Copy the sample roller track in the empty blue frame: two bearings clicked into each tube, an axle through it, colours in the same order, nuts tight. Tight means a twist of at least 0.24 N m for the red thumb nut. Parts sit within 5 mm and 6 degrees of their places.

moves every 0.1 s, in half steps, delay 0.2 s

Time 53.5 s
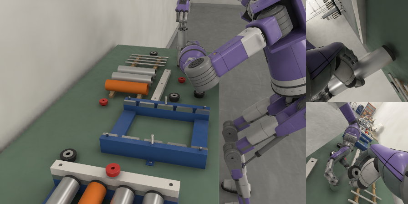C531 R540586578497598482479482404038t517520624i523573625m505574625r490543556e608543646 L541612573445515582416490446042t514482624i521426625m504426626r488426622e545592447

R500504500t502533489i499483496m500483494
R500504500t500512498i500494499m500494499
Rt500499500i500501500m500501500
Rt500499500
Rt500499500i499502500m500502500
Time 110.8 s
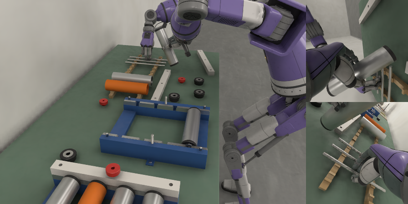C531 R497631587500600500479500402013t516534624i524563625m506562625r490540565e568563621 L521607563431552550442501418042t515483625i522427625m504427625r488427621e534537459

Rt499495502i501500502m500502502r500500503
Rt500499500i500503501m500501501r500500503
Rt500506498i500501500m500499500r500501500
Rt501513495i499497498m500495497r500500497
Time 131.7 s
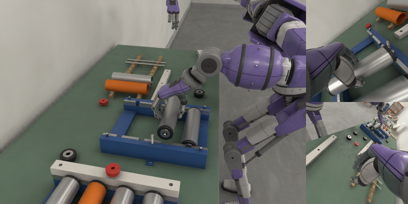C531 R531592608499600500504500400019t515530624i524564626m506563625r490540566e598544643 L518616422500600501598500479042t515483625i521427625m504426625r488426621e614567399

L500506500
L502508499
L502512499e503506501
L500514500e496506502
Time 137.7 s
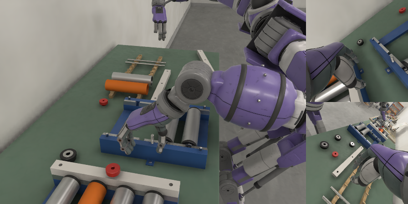C531 R511592552499600500504500400019t515530624i524564626m506563625r490540566e578544587 L498605366500600501598500478054t515488625i521419625m504419625r488418621e593567344

B505536500
B505534500
B505532500
B504531500
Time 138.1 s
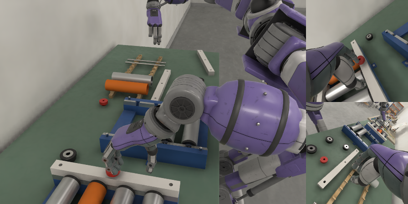C531 R506592537499600500504500400019t515530624i524564626m506563625r490540566e573544572 L493606351500600501598500478054t515488625i521419625m504419625r488418621e588567328

B504529500
B504527500
B504525500
B503522500
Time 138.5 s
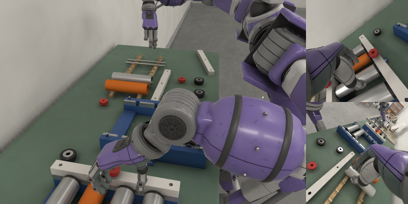C531 R502592526499600500504500400019t515530624i524564626m506563625r490540566e569544562 L489606340500600501598500478054t515488625i521419625m504419625r488418621e584567319

B502519500
B502516500
B502513500
B502509500
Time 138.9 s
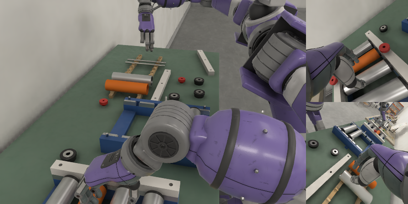C531 R498592516499600500504500400019t515530624i524564626m506563625r490540566e565544551 L485606330500600501598500478054t515488625i521419625m504419625r488418621e580567308

B501506500
hold
hold
hold
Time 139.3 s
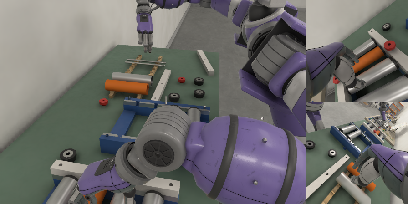C531 R497592513500600500504500400019t515530624i524564626m506563625r490540566e564544548 L484606327500600501598500478054t515488625i521419625m504419625r488418621e579567305

hold
hold
L501498528505512496500
L503498559512526493500
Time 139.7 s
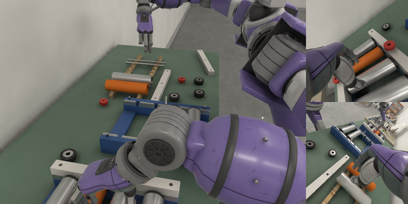C531 R497592514499600500504500400019t515530624i524564626m506563625r490540566e564544548 L484606327500600501598500478054t515488625i521419625m504419625r488418621e579567305

L502498586518538490500
L502498603521546489500e445482499
L502498614523548488500e435480501
L501498617522548491500e434478504
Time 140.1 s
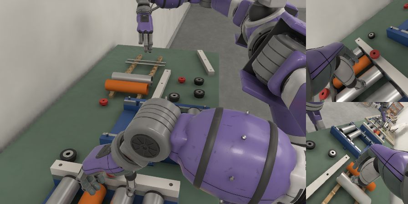C531 R497592514499600500504500400019t515530624i524564626m506563625r490540566e564544548 L485605342507599509591498458054t515488625i521419625m504419625r488418621e575564304

L499500616522544495500
L499500616521542498500
L499502620519540499500
L498502618516538502500
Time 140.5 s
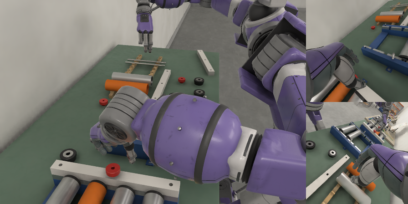C531 R497592514499600500504500400019t515530624i524564626m506563625r490540566e564544548 L486605371519596521567503426054t515488625i521419625m504419625r488418621e556557306

L497504616514536503500
L495504617512534503500
L494506620511532506500e407478557
L494506620510530509500e410480564
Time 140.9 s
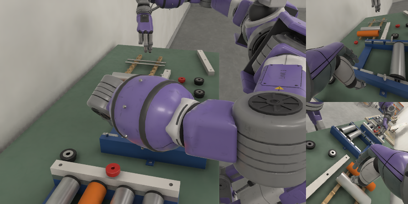C531 R497592514499600500504500400019t515530624i524564626m506563625r490540566e564544548 L486605394524594524547511412054t515488625i521419625m504419625r488418621e541551311

L491506619508528510500
L491506619507526510500
L490508621503526512500e421500590
L490510619502524514500e428496598
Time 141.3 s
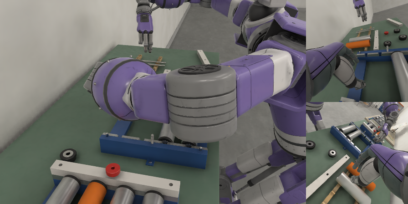C531 R497592514499600500504500400019t515530624i524564626m506563625r490540566e564544548 L484607423524594524522519404054t515488625i521419625m504419625r488418621e517548330

L489510622500522515500
L488510620498522516500
L487510618494520516500e454498617
L487510618492518516500e464488626
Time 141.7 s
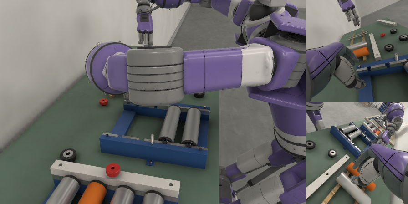C531 R497592514499600500504500400019t515530624i524564626m506563625r490540566e564544548 L481609449519596520503520402054t515488625i521419625m504419625r488418621e502548353

L487510618490516517500
L485512615488516518500
L484512607485514517500
L484510591487510514500e509502620
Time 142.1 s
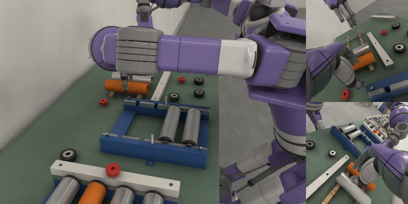C531 R497592514499600500504500400019t515530624i524564626m506563625r490540566e564544548 L479611472511599511489513401054t515488625i521419625m504419625r488418621e497547374

L488508575488508514500
L490506554491506510500
L495502528496502506500
hold
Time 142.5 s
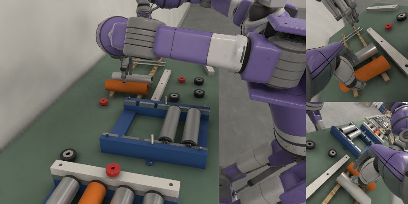C531 R497592514499600500504500400019t515530624i524564626m506563625r490540566e564544548 L476614491501600500479501402054t515488625i521419625m504419625r488418621e500549404

hold
hold
L497512499
L498524501
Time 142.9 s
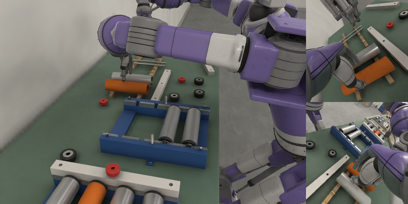C531 R497592513499600500504500400019t515530624i524564626m506563625r490540566e564544548 L476614492500600500479500402054t515488625i521419625m504419625r488418621e500549405

L500534500
L500536500
L500538500
L500534500
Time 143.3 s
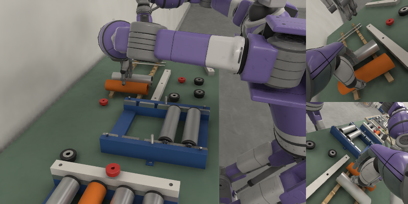C531 R497592514499600500504500400019t515530624i524564626m506563625r490540566e564544548 L475619492500600500480500402054t515488625i521419625m504419625r488418621e500552405

L500528500
L500518500
L500510500
hold
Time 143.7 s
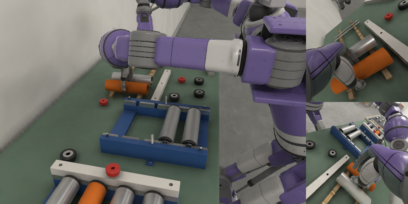C531 R497592514499600500504500400019t515530624i524564626m506563625r490540566e564544548 L475626492500600500480500402054t515488625i521419625m504419625r488418621e500557406

hold
Lt500497500i500503500m500503500r500503500
Lt500495500i500505500m500505500r500505500
Li500505500m500505500r500505500
Lt500495500i500505500m500505500r500505500
Lt500496500i500505500m500505500r500505500
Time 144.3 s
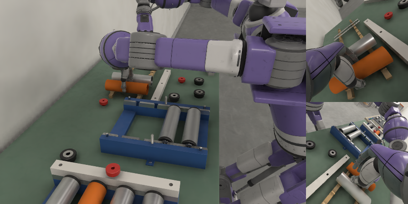C531 R497592514499600500504500400019t515530624i524564626m506563625r490540566e564544548 L475627492500600500480500402048t515485625i521422625m504422625r488422621e500558406

Lt500496499i500502499m500501499r500505500
Lt501487498i499506499m500503499r500501500
Lt501478495i499510498m501505498r500502500
Lt502476495i499512498m501506499r500503499
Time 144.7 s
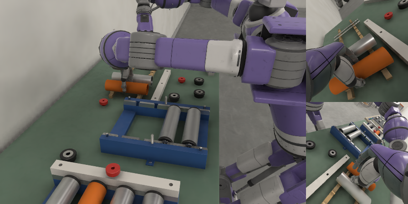C531 R497592514499600500504500400019t515530624i524564626m506563625r490540566e564544548 L475627492500600500479500402044t515484625i521425625m504424625r487425622e500558406

Lt501476494i500514497m500508498
hold
Lm500508498
Lt501477495
R503500497498500501500t500497500i500503500m500504500 L500496500
R518498481492504508500t500491500i500509500m500509500 L500480500
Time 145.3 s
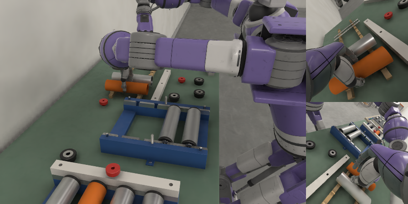C531 R497592514499600500504500400019t515530624i524564626m506563625r490540566e564544548 L475627492500600500479500402042t515481624i521425625m504425625r487425621e500558406

R536498461487506516500t500486500i500514500m500514500 L500456500
R553506445484506520500t500484500i500516500m500516500 L498432494501496493500
R563522434483504516500 L494420485504490483500
R564542432489500509500 L485434476509480470500
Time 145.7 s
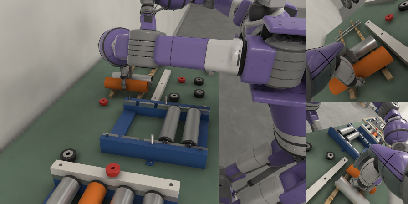C531 R502592508491599494501494400041t515519624i524575626m506575625r490540566e575547552 L475620492501600500480500402042t516482624i521425625m504425625r487425621e500554405

R560556436496496502500 L480462467511474459500
R552568443504492494500 L476480464514472455500e492540460
R550576449508490488500 L476484464514470455500e492546460
R542572456509490485500 L479488465511474459500e497544467
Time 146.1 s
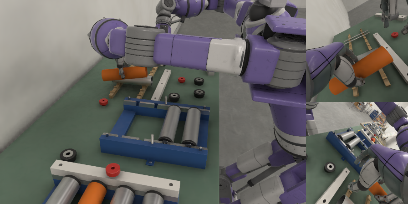C531 R515602493487599489502489401057t515511624i524583626m506583625r490540566e583551554 L473608486524597509497510401042t516482624i521425625m504425625r487425621e498556397

R532562467510490487500 L485490469509478466500e496534471
R524552475509492490500 L488494477508482473500
R516538482507494491500 L491496484507488480500
R510520492 L495496493503494488500
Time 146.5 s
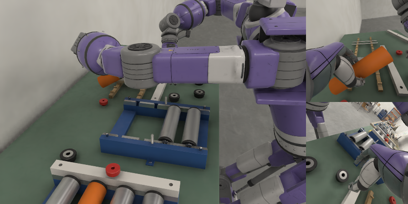C531 R524617485497600496509496400057t515511624i524583626m506583625r490540566e576554553 L470605480548585523520516403042t516482624i521425625m504425625r487425621e497563389

R504506498 L498500496
hold
R500500500
Re497494499
